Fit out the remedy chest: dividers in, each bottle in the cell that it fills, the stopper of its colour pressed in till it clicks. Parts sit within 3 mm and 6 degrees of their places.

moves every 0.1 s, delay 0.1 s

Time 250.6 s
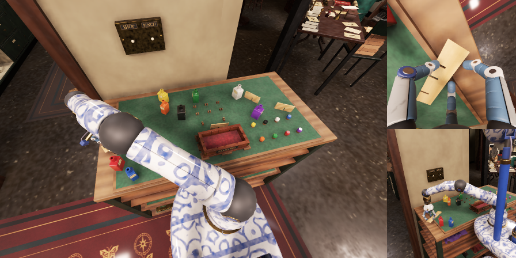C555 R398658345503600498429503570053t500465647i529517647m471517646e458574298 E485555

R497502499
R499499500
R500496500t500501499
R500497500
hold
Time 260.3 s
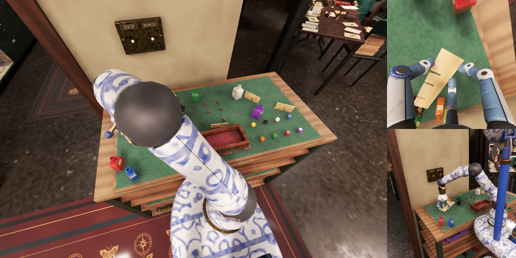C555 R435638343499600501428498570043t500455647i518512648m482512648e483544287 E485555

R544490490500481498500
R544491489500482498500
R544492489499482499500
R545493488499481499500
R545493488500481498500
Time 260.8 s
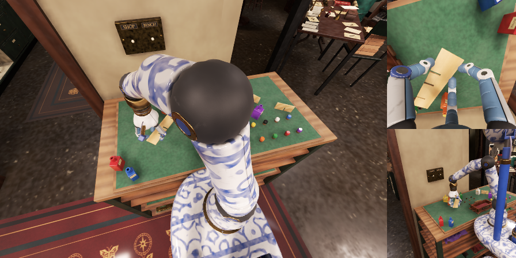C555 R459632336499600501409499541043t500455647i518512648m482512648e504533282 E485555

R544494488500481498500
R545494487500481498500
R545494487500482498500
R544494488500482499500
R544494488500482499500e550504486
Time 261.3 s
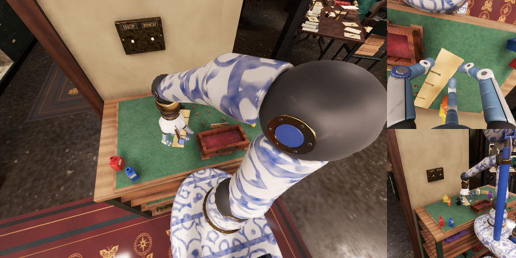C555 R484628329500600501400500507043t500455647i518512648m482512648e529529275 E485555

R545494488500482498500
R545494488500484498500
R545493488500488498500
R544493488500491498500
R542494489500494499500
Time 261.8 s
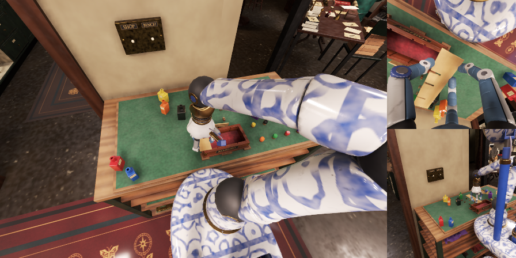C555 R508625322501600501402501478043t500455647i518512648m482512648e556534266 E485555

R534496491500496499500
R525497493
R513498497
hold
hold
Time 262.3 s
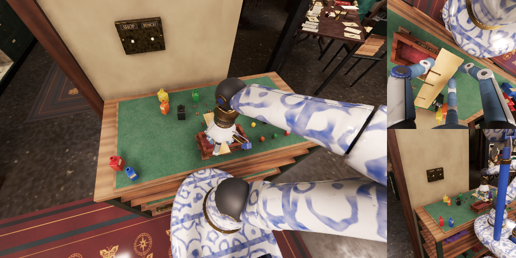C555 R521623318501600502404501473043t500455647i518512648m482512648e570542255 E485555

hold
hold
R500503500e503504501
R500509500e503510501
R500517500e501517500
R500523500e500520500
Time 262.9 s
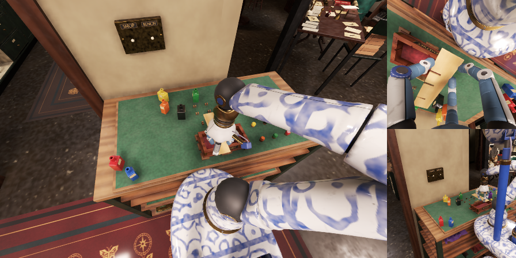C555 R521623318502600501404502473043t500455647i518512648m482512648e570542256 E485555

R500527500e499520500
R500526501e499520500
R500522501e501522499
R500521500e501522499
R500521500e501521499
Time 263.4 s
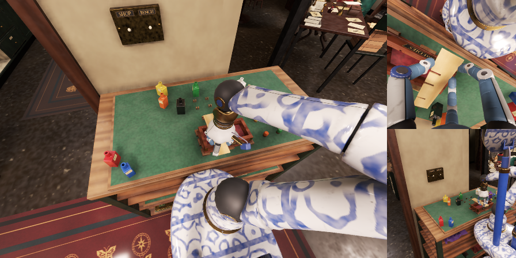C555 R522624318502600501404502473043t500455647i518512648m482512648e570541256 E485555

R500517500e502522499
R500509500e502517498
hold
hold
hold
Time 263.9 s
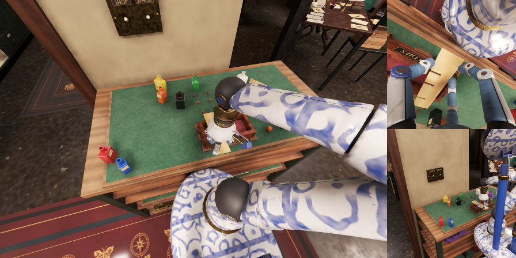C555 R522622318502600501404502474043t500455647i518512648m482512648e570542256 E485555

hold
R500504499
R500507499
R500508498
R500507498501500499500
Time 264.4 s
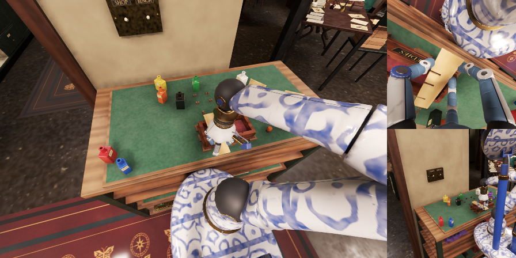C555 R522623318502600502404502473043t500455647i518512648m482512648e570542256 E485555

R500507498
R500507498
R500505499
hold
hold
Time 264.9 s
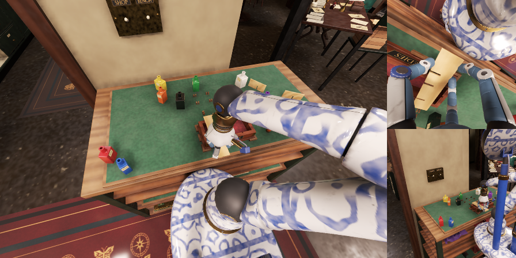C555 R522626317502600502404503473042t500455647i518512648m482512647e570542256 E485555

Rt500489500
Rt500490500
Rt500490500
Rt500490499i498496498m502497499
Rt500490499
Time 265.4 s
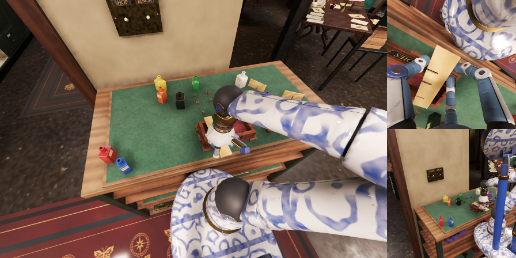C555 R522626317502600502404503473042t500445647i515505645m485506646e570542256 E485555

Rt500494500
Rt500502500
Rt500505501
Rt500505500
hold
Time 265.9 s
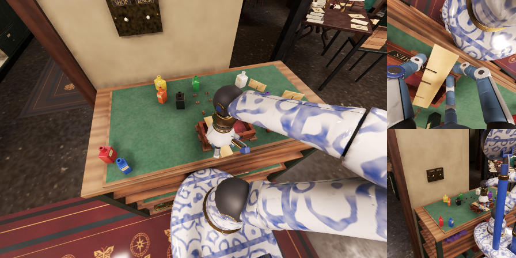C555 R522626317502600502404503473044t500439646i514503644m486505645e570542256 E485555

hold
R497501499
R495499498
R496494499
R499489500
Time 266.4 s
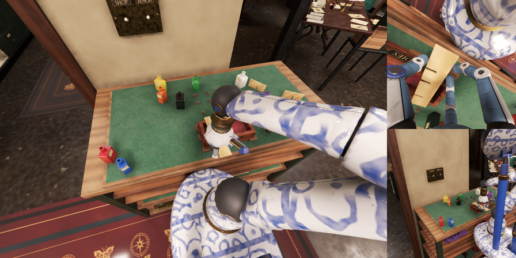C555 R520626316503600503404503473042t500442646i514503644m486504645e570541256 E485555

R500488500
R500489500
R500494500
hold
R500501500
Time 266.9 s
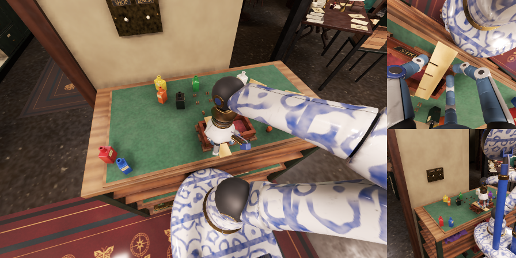C555 R520620316502600502404503473042t500442646i514503644m486504645e571542255 E485555

hold
R500501501t500505500i507509502m493508501
R503500506499500501500t500510500
R505499512499500504500t500514500
R507498515498499508500t500513500i503503501
R508498516497499511500t500512500
R509498517496500515500t500512500e517509509
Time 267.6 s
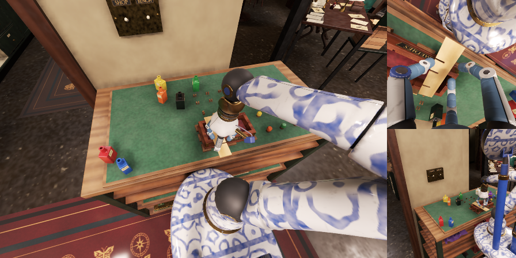C555 R522619322493600499404494473045t500457646i520512646m479512646e572543256 E485555

R509498517495500518500t500512500e522513511
R509499517495500519500t500512500
R509499516495500519500t500503500i499499500m501499500
R509499516494499519500t500510496i485491493m516491493
R509499517494499519500t500502500i500501500m500500501
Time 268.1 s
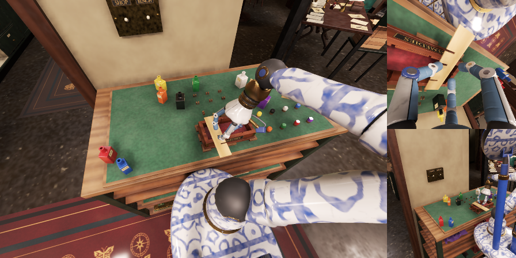C555 R526617330459591489413458475034t500471646i520511646m479512646e583550263 E485555

R508499517495500519500t500503501i503502501
R508499516495500518500t500500502m492504503
R508501515495500517500
R507505514495500516500
R505508510496500512500
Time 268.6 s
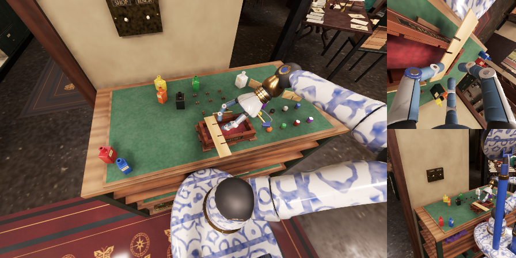C555 R530616339431569480434428481032t500476646i520512646m479512646e596564274 E485555

R503510506498500509500
R501511503499500506500
R500512501499500504500
R500512500
R500511500
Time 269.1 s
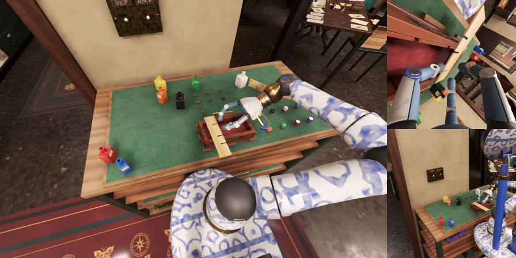C555 R531622341422558477445418483032t500476646i521512646m479512646e603575279 E485555

R500511500500500500500
R500511500
R500507500
hold
hold
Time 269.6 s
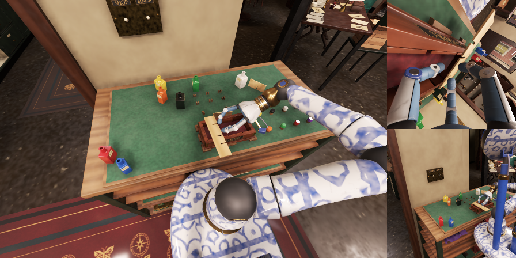C555 R531626341422558477445418483032t500476646i521512647m479512646e604578280 E485555

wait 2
R496502498500501500500
R491502497
R490502497
R491502498
R491501497
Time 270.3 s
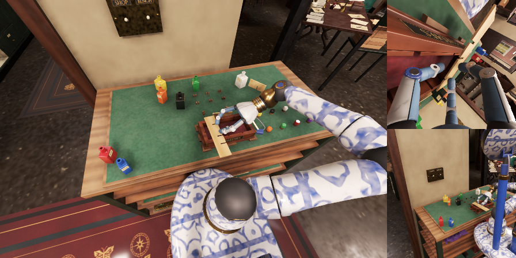C555 R528626340421558478445418484032t500476646i521512647m479512646e604577279 E485555

R492501497500501500500
R496501499
R499501500
hold
hold
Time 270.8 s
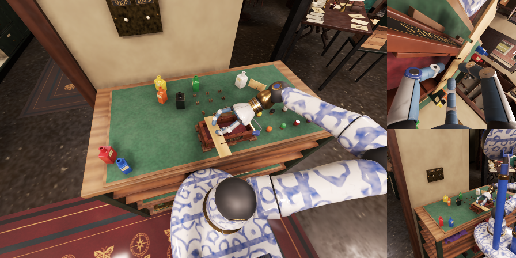C555 R525626339421558478444418484032t500476646i521512647m479512646e603576279 E485555

R500500500t500503500i498499500m502499500
R500498500t500505500i496498500m504498500
R500496500
R500494500t500505500i496497500m504498500
R500493500t500505500i496497500m504498500
R499493500t500505500i496497500m504498500
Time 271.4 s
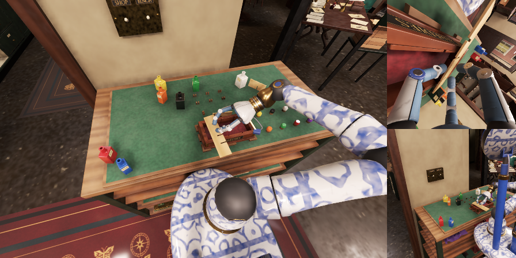C555 R525624339421558478444418484022t500482647i517510647m483510647e603575279 E485555

R499493500t500505500i496498500m504498500
R498495499t500505500i495498500m504498500
R499497499t500505500i495498500m504498500
R499499500t500505500i495497500m504497500
Rt500501500i495497500m505497500
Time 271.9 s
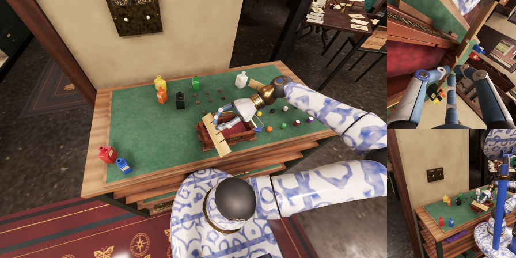C555 R524620339421558478444418484009t500488647i510507647m488507647e602574278 E485555

Ri500499500m505497500
Rt500500499m505496499
Rm505496499
Rt500520489i477486484m521487484
Rt500535474i460477459m537478459
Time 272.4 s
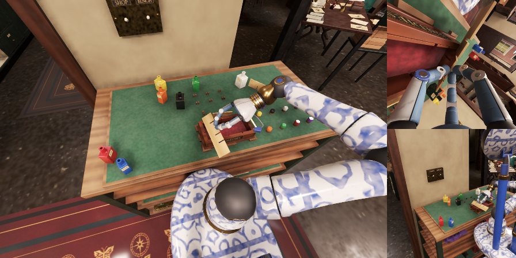C555 R524620339421558478444418484004t500488647i509505647m494504647e602574278 E485555

R500499500t500537468i457476448m539477448
R500491500
R501483500500501499500t500500502i498501502m500500502
R502482500501509494500
R503484500502519489500t500501502i497500501
